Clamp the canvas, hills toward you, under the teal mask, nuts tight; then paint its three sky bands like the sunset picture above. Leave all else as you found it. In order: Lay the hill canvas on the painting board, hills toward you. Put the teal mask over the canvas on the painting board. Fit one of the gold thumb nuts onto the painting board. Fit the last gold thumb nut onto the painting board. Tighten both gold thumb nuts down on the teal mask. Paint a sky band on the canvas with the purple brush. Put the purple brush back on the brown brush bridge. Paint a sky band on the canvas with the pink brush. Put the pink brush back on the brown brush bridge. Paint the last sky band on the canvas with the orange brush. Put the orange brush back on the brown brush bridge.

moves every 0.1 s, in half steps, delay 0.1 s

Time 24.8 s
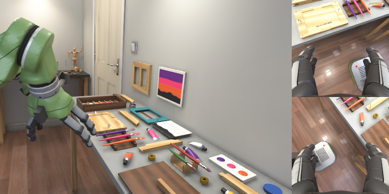C514 R451559375504588546600500492126t518426647i518574647m482574647r482426647e386540318 L395576478560580502509496400126t518574647i518426647m482426647r482574647e356544401

hold
R499494498 L500494500
R499482498e500484500 L500482500e500484500
R500474500e500472500 L499474498e500472500
R500476500e500474500 L499476498e499472498
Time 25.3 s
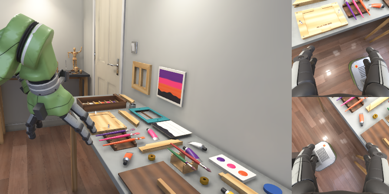C514 R451557375504588546600500492126t518426647i518574647m482574647r482426647e387539319 L395574478560580503509496400126t518574647i518426647m482426647r482574647e356542402

R499488498 L499488498
hold
hold
hold
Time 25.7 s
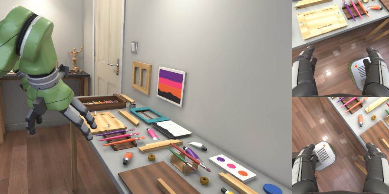C514 R451555375504588546600500492126t518426647i518574647m482574647r482426647e386536319 L395572478560580502509496400126t518574647i518426647m482426647r482574647e356539401

hold
B502502500
B507507501
B515515503
B522523504
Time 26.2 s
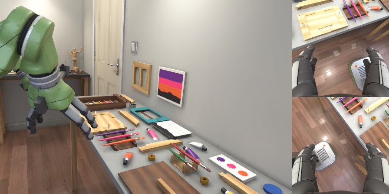C514 R451554377504588547600500492126t518426647i518574647m482574647r482426647e387536320 L395571479560580503509497400126t518574647i518426647m482426647r482574647e357539403

R504502511 B529530505
B535536505
B541542507
B544546507
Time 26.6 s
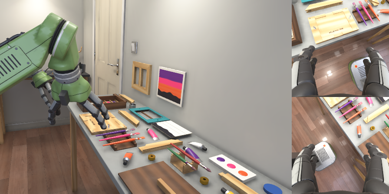C514 R457555396503588547600500493126t518426647i518574647m482574647r482426647e393536335 L400572498560580504511496401126t518574647i518426647m482426647r482574647e361539418

B547548508
B548550508
B549551508
B549551508
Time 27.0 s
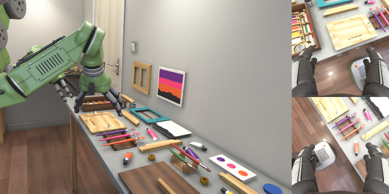C514 R465555425502588547600500496126t518426647i518574647m482574647r482426647e402536362 L406572525560580505513496401126t518574647i518426647m482426647r482574647e369539444

L498500501 B548549508
B545546508
B541542507
B536537506
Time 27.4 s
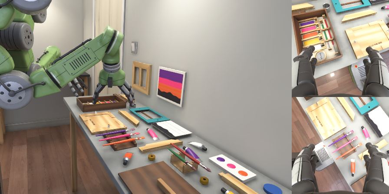C514 R473555454501589546600500498126t518426647i518574647m482574647r482426647e411536390 L411572553560580506515496401126t518574647i518426647m482426647r482574647e376539471

B530531505
B524524504
B516516503
B509509501
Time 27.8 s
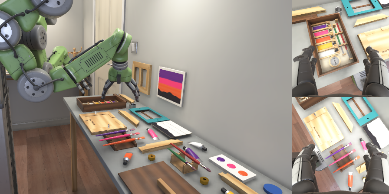C514 R477555472500589546600500499126t518426647i518574647m482574647r482426647e417536408 L414572570560580507517496401126t518574647i518426647m482426647r482574647e381539489

hold
hold
hold
hold
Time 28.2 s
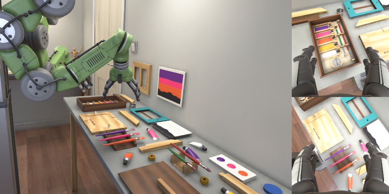C514 R478555473500588547600500499126t518426647i518574647m482574647r482426647e418536412 L414572571560580507517496401126t518574647i518426647m482426647r482574647e382539492

hold
hold
Rt500498499i500502499m500502499r500498499
Rt500491495i500509495m500509495r500491495
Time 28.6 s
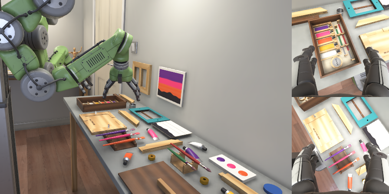C514 R478555473500589547600500499126t518426647i518574647m482574647r482426647e418536412 L414572571560580507517496401126t518574647i518426647m482426647r482574647e381539492

Rt500482488i500519489m500519489r500481489
Rt500476484i500524485m500524485r500476485
Rt500481485i500520486m500520486r500480486
Rt500490491i500512491m500512491r500488491
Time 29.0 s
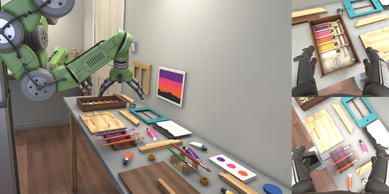C514 R478555473500588547600500499126t518404633i518594635m482594635r482406635e418536412 L414572571560580507517496401126t518574647i518426647m482426647r482574647e382539492

hold
Rt500500499
hold
Lt500502499i500498499m500498499r500502499
Lt500509496i500491496m500491496r500509496
Lt500518488i500481489m500481489r500519489
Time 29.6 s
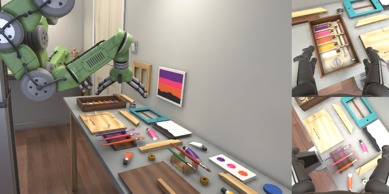C514 R478555473500588547600500499126t518399627i518602629m482602629r482398629e418536412 L414572571560580507517496401126t518575646i518425646m482425646r482575646e382539492

Lt500523484i500476485m500476485r500524485
Lt500519485i500480486m500480486r500520486
hold
Lt500503496
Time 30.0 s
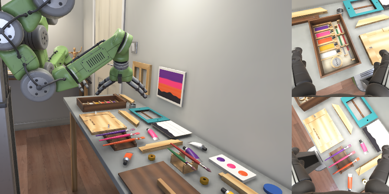C514 R478555473500588547600500499126t518399627i518602629m482602629r482398629e418536412 L414572571560580507517496401126t518600629i518401631m482401631r482599631e382539492

hold
hold
R522510506493498495500t500506505i500494504m500494504r500506504 L525500516505504509500t500494505i500506504m500506504r500494504
R544522515484494491500t500512510i500488508m500488508r500512508 L552502533508508519500t500489509i500512507m500512507r500488507
R563530523479490486500t500512510i500487508m500487508r500513508 L578502551511512524500t500488509i500512507m500512507r500488507
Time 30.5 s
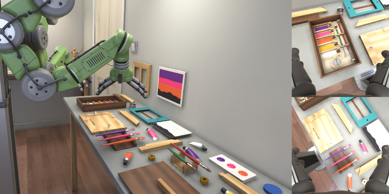C514 R479555473501589545600499500126t518400628i518601630m482601630r482399630e419536412 L416572572558581507516498401126t518600628i518399630m482399630r482601630e381539493

R572532527476488481500t500512509i500489507m500489507r500511507 L591502558513512525500t500488509i500511507m500511507r500489507
R577536529475488475500t500511508i500491506m500491506r500509506 L602500554513514525500t500500501i500501500m500501500r500499500
R577536529478486473500t500511507i500488508m500488508r500512508 L607500537513514525500t500494504i500510505m500510505r500490505
R581540527482484476500t500501500i500494503m500494503r500506503 L610498510514516522500t500499501i500503502m500503502r500497502
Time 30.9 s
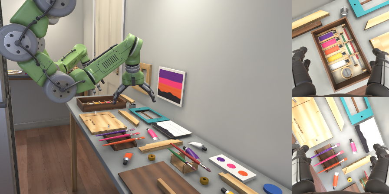C514 R493563478509595530599488509126t518416641i518587639m482587639r482413639e432539420 L433573583543590509506507400126t518587639i518412638m482412638r482588638e382540508

R585540527486482478500t500510503i500480507m500480507r500520507e552526540 L608498485514518522500t500495503i500503503m500503503r500497503e524496523
R588542527488480486500t500501501i500496502m500496502r500504502e531516524 L604500461513520520500i500501502m500501502r500499502e545500524
R586542528490478494500t500500501 L601500447512522518500t500491504i500513505m500513505r500487505
R582538530487478505500t500498500 L599500439512524514500t500500501i500502501m500502501r500498501
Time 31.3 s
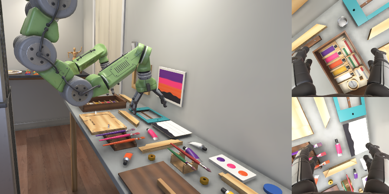C514 R511571485519596521594476523126t518425645i518572646m482572646r482428646e443542428 L455574582530595513492516402126t518583641i518415640m482415640r482585640e391539516

R580538534483478511500 L591504432512526509500
R574536535479478516500 L583504427511530503500
R566534533477480517500 L573504421509534500500t500501499
R555528529480484513500 L555504413505536497500
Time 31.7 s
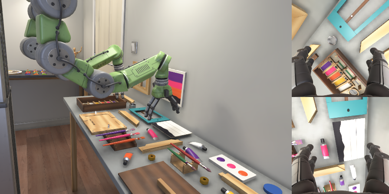C514 R528580491509599511591487540126t518423645i518576645m482576645r482424645e461536440 L475574569525595517472524407126t518583642i518418642m482418642r482582642e399539516

R542522523485490510500 L537504409504536498500
R523510513491494505500 L526502410502538499500
L527504419501538502500
L532508437499536510500
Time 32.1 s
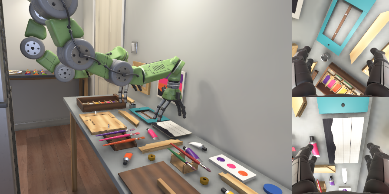C514 R537585496499600500587501549126t518423645i518576645m482576645r482424645e474527451 L485575551529595513449527418126t518583641i518418642m482418642r482582642e399540512

L540512456498534517500
L552516479497532520500
L561522499496530523500
L564524513496528525500
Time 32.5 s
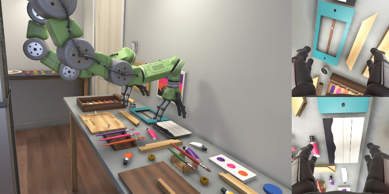C514 R536585496500600500587500549126t518423645i518576645m482576645r482424645e474527451 L493578541522597506428520433126t518583641i518418641m482418641r482582642e409537513

L561522519496526525500
R497498499 L551522522496522523500
L541518521498516517500
L521510514499508507500
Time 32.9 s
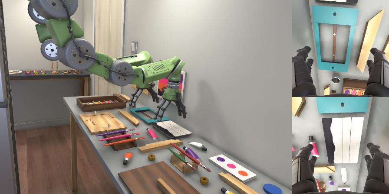C514 R537585496500600500587500549126t518423645i518576645m482576645r482424645e474527451 L505584544504600500415503448126t518583641i518418641m482418641r482582642e429528520

hold
L496500500500500500500
hold
hold
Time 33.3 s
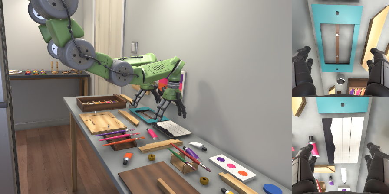C514 R537585496500600500587500549126t518423645i518576645m482576645r482424645e474527451 L508585546500600500413500451126t518583641i518418641m482418641r482582642e435525522

hold
hold
hold
R496496497 L496496497
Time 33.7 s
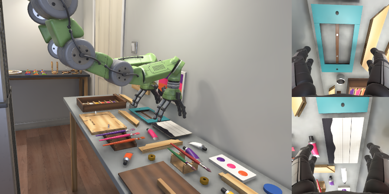C514 R537585496500600500587500549126t518423645i518576645m482576645r482424645e474527451 L508585546499600500413499451126t518583641i518418641m482418641r482582642e435524522

hold
hold
hold
hold
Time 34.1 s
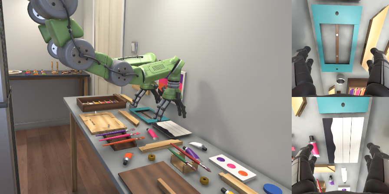C514 R537585496500600500587500549126t518423645i518576645m482576645r482424645e474527450 L508585546500600500413500451126t518583641i518418641m482418641r482582642e435525522

R505522502 L506522503
R512546505 L513546507
R512556505 L511556508502502499500
R506552503 L507552505
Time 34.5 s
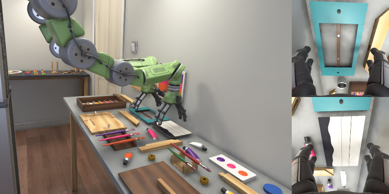C514 R538591497500600499587500549126t518423645i518576645m482576645r482424645e475528451 L510591547499600500413499451126t518583641i518418641m482418641r482582642e436525522

R500544500502502499500 L503546501
R497534499 L499534498
R497518499 L496518497
hold
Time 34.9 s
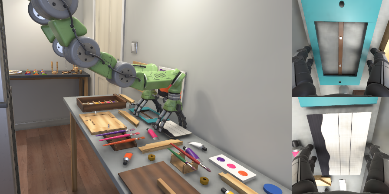C514 R539600497500600500588500548126t518423645i518576645m482576645r482424645e476529452 L511600547500600500412500452126t518583641i518418641m482418641r482582641e438526523

hold
hold
Lt500497502i500502501m500502501r500498501
Lt500491504i500511504m500511504r500489504
L497500499t500497501i500502501m500502501r500498501
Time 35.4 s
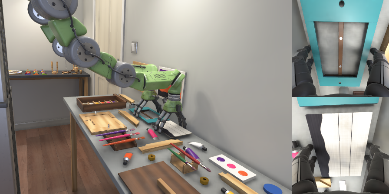C514 R539600497500600500588500548126t518423645i518576645m482576645r482424645e476529452 L511600547500600500412500452126t518581642i518419642m482419642r482581642e438526523

Lt500493503i500510504m500510504r500490504
Lt500486505i500521507m500520507r500479507
Lt500481506i500530508m500529508r500470508
Lt500484505i500524507m500524507r500476507
Lt500490503i500516505m500516505r500483505
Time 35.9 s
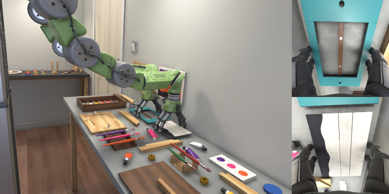C514 R539600497500600500588500548126t518423645i518576645m482576645r482424645e476529452 L511600547500600501413500452126t518578644i518422644m482423644r482578643e438526523

Lt500494502i500510504m500510504r500490504
Rt500509502i500496502m500496502r500504502 Lt500492503i500513505m500512505r500487505
Ri500491502m500491502r500509502 Lt500491504i500514505m500514505r500485505
Rt500508501i500490501m500490501r500510501
Rt500499500i500499500m500499500r500505500
Rt500504503i500494503m500494503r500506503
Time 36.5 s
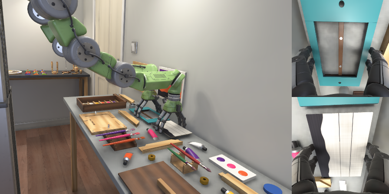C514 R539600497500600500588500548126t518429646i518572646m482572645r482429646e476529452 L511600547500600501413500452126t518578644i518422644m482422644r482578644e438526523

Rt500510504i500486505m500486505r500513505
Rt500514504i500478506m500478506r500519506
Ri500480505
R496490497m500480505 L495492498
R495474496r500520505 L494476497
